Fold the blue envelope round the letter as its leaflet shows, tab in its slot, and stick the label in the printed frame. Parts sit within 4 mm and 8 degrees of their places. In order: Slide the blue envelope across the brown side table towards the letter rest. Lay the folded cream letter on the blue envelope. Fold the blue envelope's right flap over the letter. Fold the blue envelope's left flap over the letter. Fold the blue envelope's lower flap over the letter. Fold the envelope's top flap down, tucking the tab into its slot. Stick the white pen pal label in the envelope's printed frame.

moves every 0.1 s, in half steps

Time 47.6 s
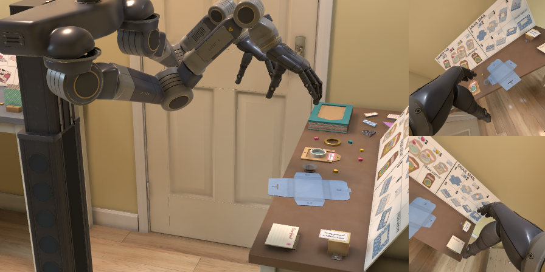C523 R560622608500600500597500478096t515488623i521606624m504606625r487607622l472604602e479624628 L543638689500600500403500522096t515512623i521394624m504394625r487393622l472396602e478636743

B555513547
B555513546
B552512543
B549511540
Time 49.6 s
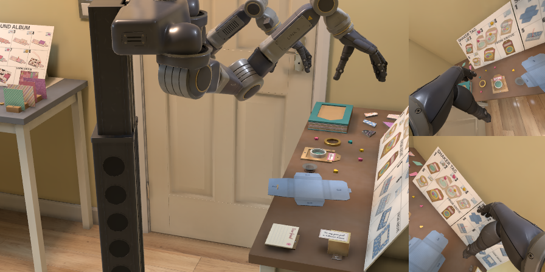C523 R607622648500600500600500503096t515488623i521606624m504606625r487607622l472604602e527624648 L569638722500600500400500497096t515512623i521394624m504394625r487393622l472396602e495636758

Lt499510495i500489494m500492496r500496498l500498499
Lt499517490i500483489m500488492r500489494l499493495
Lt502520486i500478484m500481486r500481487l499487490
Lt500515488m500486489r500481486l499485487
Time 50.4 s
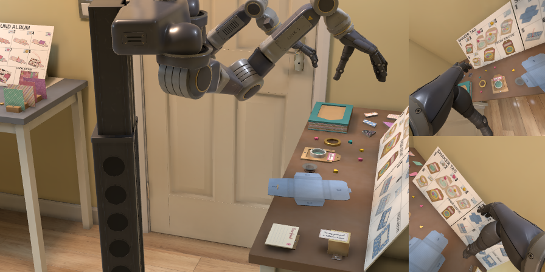C523 R607622648500600500600500503096t515488623i521606624m504606625r487607622l472604602e527624648 L570638722500600500400500497096t514536607i521371607m504370609r487370605l470378587e495636758

R493504490t500510501i500490501m500490500r500490500l500493504 L500506490500504500500m500499499l499497496
R486512483500502500500t500510503i500495502m500497501r500494500l500496502 L501512480502508499500
R474522474500504500500t500503500i500498500m500498500r500499500l500501499 L502524464503516498500
R465532464500506500500t500504501i500499500m500499500r500497500l500498501 L504536451503524498500
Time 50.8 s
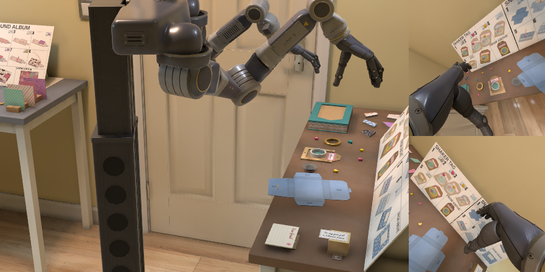C523 R604625644500600500600500501090t515496625i521600626m504601626r487600622l472598605e525628647 L570642718500600501400500504096t515536606i521370607m504369608r487369605l470377586e495638757

R454542452500508500500t501522501i500487501m500492499l500499501 L508548438505528497500
R448548444500508500500t502541499i499481501m500488500 L508556428505534497500
R446552440500508500500t502546494i499478500m500487500r500499500 L509558423505536497500e507530478
R444554442500510500500t499481497i500509497m500502500 L510558424505534497500e509526481
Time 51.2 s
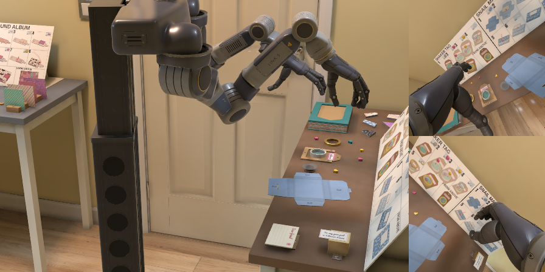C523 R592637631500600500600500494030t517537624i520577628m504588625r488596622l472597606e518641645 L573655701503600505405502532096t515536606i521370607m504369608r487369605l470377586e497645752

R444554442500510500500t499476499i501506497m500496500r500490500l500491503 L509558425505534497500e512526479
R445554439500508500500t499466500i501515498m500506500r500498500l500498501 L509560425505536497500e513526476
R446552440500508500500t500484498i500509499m500505499r500502500l500502499 L509558425504536495500e515522477
R446552440500510500500i500508500m500507500l500505498 L509560425504534495500e519520479
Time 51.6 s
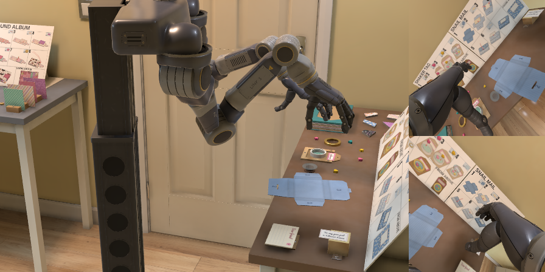C523 R580649618501600500599499487079t515501624i521594625m504594625r488595622l472595607e508654638 L576669685508599507417502556096t515536606i521370607m504369608r487369605l470377586e501650747

R444554442500510500500t500495500 L509564430505534497500
R444554442498508501500 L508568435505532497500
R447556442498508501500e438552433 L506574439502528496500
R450558447500508500500e432552418 L506578447502524496500
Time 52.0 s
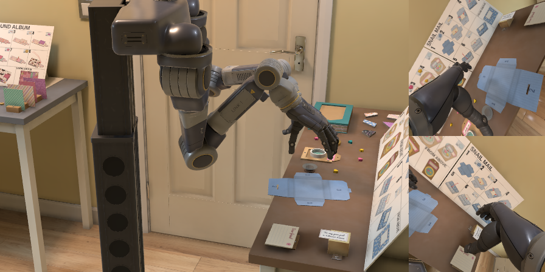C523 R569662606501600500598499481084t515497625i521596625m504596625r488596622l473595607e496667625 L579685671511599508433502574096t515536606i521370607m504369608r487369605l470377586e505654742

R461548459500506500500 L504564461503518498500
R474534474500504500500 L502544474502512499500
R482530481500504500500 L502536482500510497500
R483530483 L500536483500508497500
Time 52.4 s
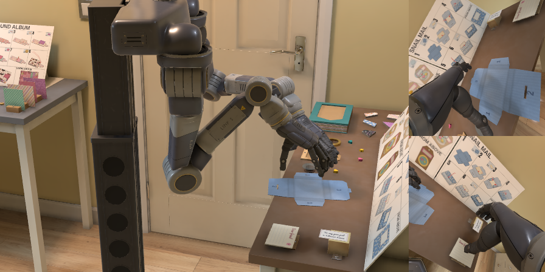C523 R564670600502600500597498478084t515497625i521596625m504596626r488596622l473595607e486675606 L580696666513599508440502580096t515536606i521370607m504369608r487369605l470377585e506657739

R483528483500502500500 L500534483502508499500
R487524485502502499500e509506322 L501528484502506499500
R490522485500502500500e520486324 L500522486500506500500
R486526483e507474371 L499518488
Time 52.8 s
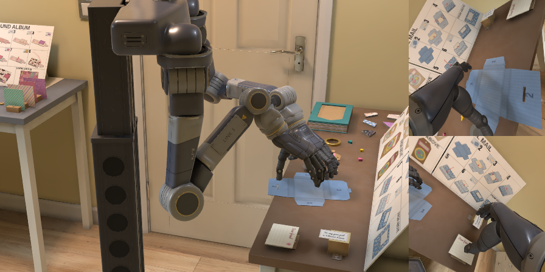C523 R561675597502600499597498476084t515497625i521596625m504596626r488596622l473595607e487676571 L580702663514599508444501583096t515536606i521370607m504369608r487369605l470376585e507658737

R485524489501502502500e493476414 L499518491500504500500
R486524490 L500518493500506497500
R488524489500502500500 L499518491
R485530486499504498500 L500518490500504500500
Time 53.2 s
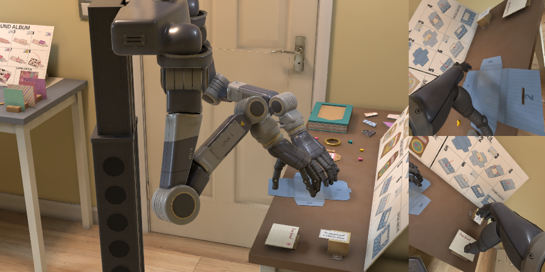C523 R559681594502600500597498475084t515497625i521596625m504596626r488596622l473595607e484670555 L580707661515599508447501585096t515536606i521370607m504369608r487369605l469376585e507659736

R478552476 L500520490500506500500
R471570469500504500500 L500518490502504499500
R469568470503506500500e455444436 L499510491502502499500
R474554477
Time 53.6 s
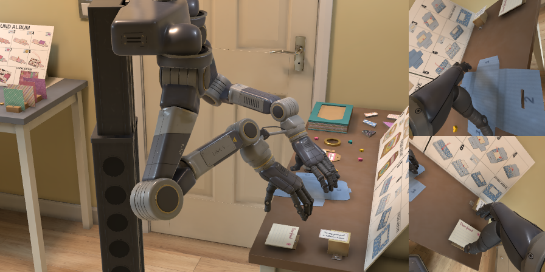C523 R553695588502600500596498471084t515497625i521596625m504596626r488596622l473595607e475659539 L581710659516598508450501586096t515536606i521370607m504369608r487369605l469376585e509660735

R481534484500502500500 L498500501
R490518492
R495510496
L498500501
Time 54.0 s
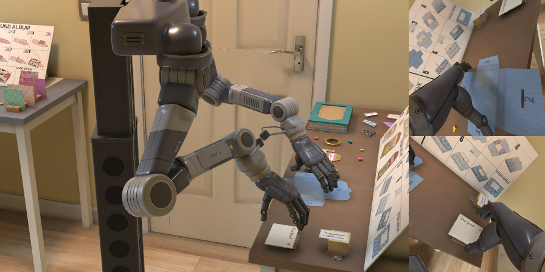C523 R551699586502600500596498471084t515497625i521596625m504596626r488596622l473595607e471655536 L581710659516598508450501586096t515536606i521370607m504369608r487369605l469376585e509660735

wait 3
R498500501
hold
hold
L497498500
hold
hold
L498506501
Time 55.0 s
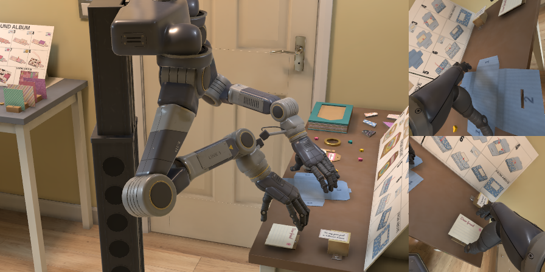C523 R551699586502600500596498471084t515497625i521596625m504596626r488596622l473595607e471655536 L581710659516598508450501586096t515536606i521370607m504369608r487369605l469376585e509660735

L500516503
L502524503498502501500
L504526502
L501522502
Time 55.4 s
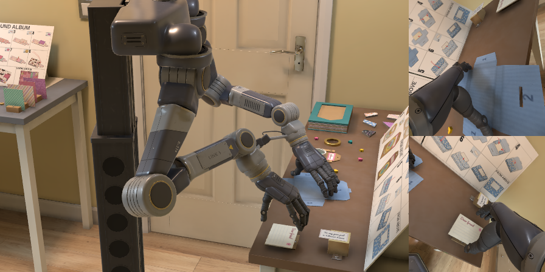C523 R551699586502600500596498471084t515497625i521596625m504596626r488596622l473595607e471655536 L581715659515599508450501587096t515536606i521370607m504369608r487369605l469376585e508660734

L496516498
L494510492502502499500
L492508481502506499500t500500501
L488506472501508502500e517498493
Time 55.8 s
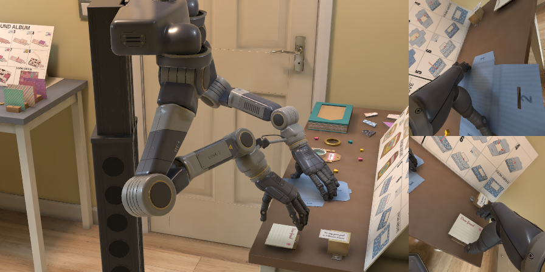C523 R551699586502600500596498471084t515497625i521596625m504596626r488596622l473595607e471655536 L581716657516598507452502588096t514537605i520370607m503369607r487369605l469376585e508661733

L485506464501510502500t501499502
L483506463501510502500m502502502
L483506463501510502500t503499502i501501501
L483506463501510502500t503499501m503502502
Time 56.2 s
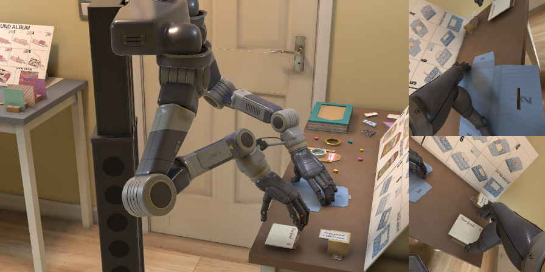C523 R551699586502600500596498471084t515497625i521596625m504596626r488596622l473595607e471655536 L578716650516598506458501591096t513537606i520370607m503368607r487369605l469376585e512661731

L482506464501510502500t503499501i502501501
L485508472500508500500t503499501m503503502
L489508481t503499501m503503502
L492508489501504502500
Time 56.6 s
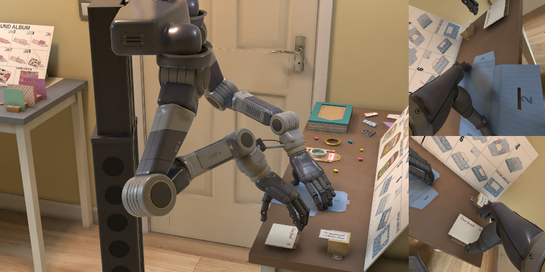C523 R551699586502600500596498471084t515497625i521596625m504596626r488596622l473595607e471655536 L577716644517598505462502593096t514537606i522370607m504369608r487369605l469376585e514661728

L493508493
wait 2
Li500501501m503503503
hold
Lm503504503
Li500501500
R499502498 L493506497
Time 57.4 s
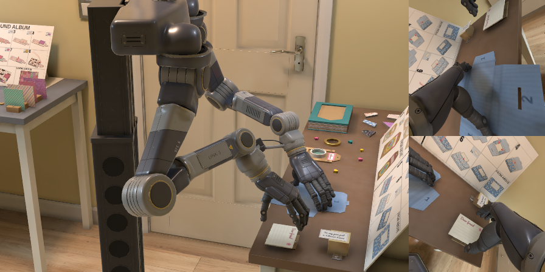C523 R551699586502600500596498471084t515497625i521596625m504596626r488596622l473595607e471655536 L576716644517598505463502593096t515537606i521370607m504369608r487369605l469376585e515661728

R500512500 L493498497t503498502m503504502
R500526500 L494488499
R500534500e503500498 L499474506
R500538500e504500499 L500462514501500502500t499500500i500499500m499500500
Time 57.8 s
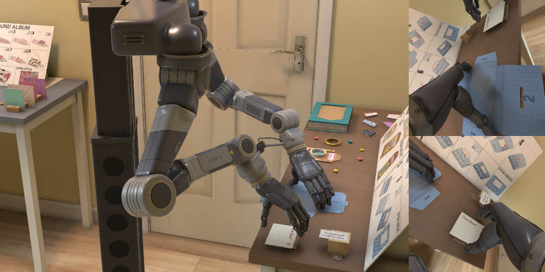C523 R552704586502600500596498470084t515497625i521596625m504596626r488596622l473595607e471655536 L576714643516599505464501593096t518535607i522371607m507372610r487369605l469376585e515661729

R500530500e504500502 L502464538502500506500t498501499m498497498
R498516501 L503470559501502509500m498497498
R498506501 L503474574502502510500t498501499
L503476581504502512500
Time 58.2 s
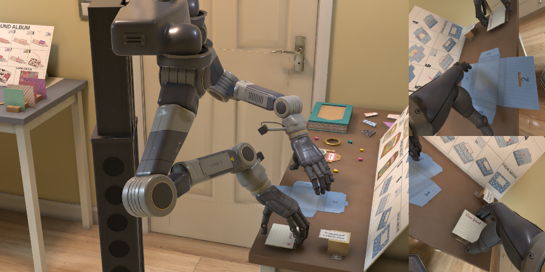C523 R552709586502600500596498471084t515497625i521596625m504596626r488596622l473595607e471655536 L576706655510599507464498593096t516536607i522370607m505370608r487369605l469376585e515655736

L506478584504502512500e491464543
L506478584502502513500e492466540
L504478583502502513500e490470534
L504480578502502510500e491472529
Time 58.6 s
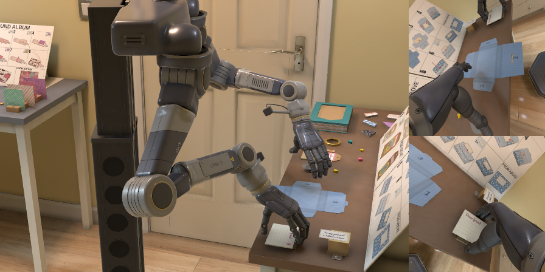C523 R552709586502600500596498471084t515497625i521596625m504596626r488596622l473595607e471655536 L577702674501600508467493594096t515536606i522370607m505370608r487369605l469376585e512648745

L504484561503500508500
L503488542502500506500
L499494520
L499498506501500502500
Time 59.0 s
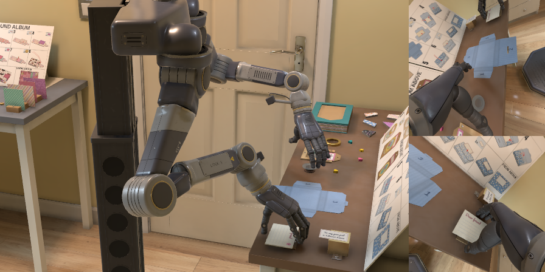C523 R552709586502600500596498471084t515497625i521596625m504596626r488596622l473595607e471655536 L578699684497600509467490594096t515536606i522370607m505370608r487369605l469376585e510645748

hold
hold
hold
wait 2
R496498501
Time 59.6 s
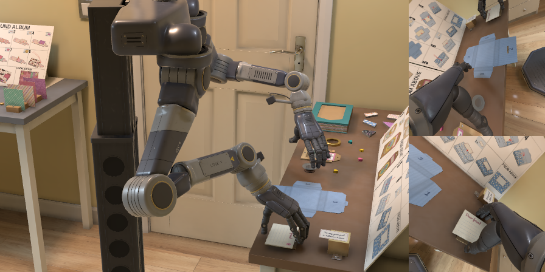C523 R552709586502600500596498471084t515497625i521596625m504596626r488596622l473595607e471655536 L578699684496599509467490594096t515536606i522370607m505370608r487369605l469376585e511645748

hold
hold
hold
Rt500504500i500495500m500495500r500495500l500494502
hold
